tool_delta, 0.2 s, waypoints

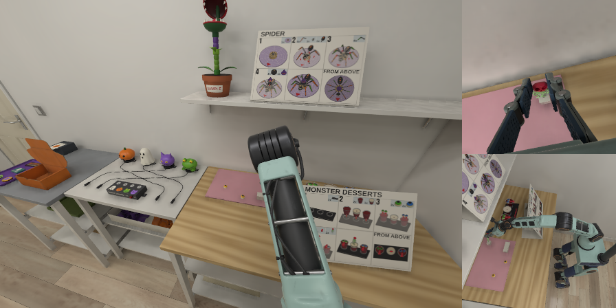R 244 532 774, 15 72 67, 97 0 -22, 27. Base. Head 5 31. Camera 697, 0 52 86, 100 0 0

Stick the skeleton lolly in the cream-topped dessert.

R518501480500500500492 B500500500 E500499
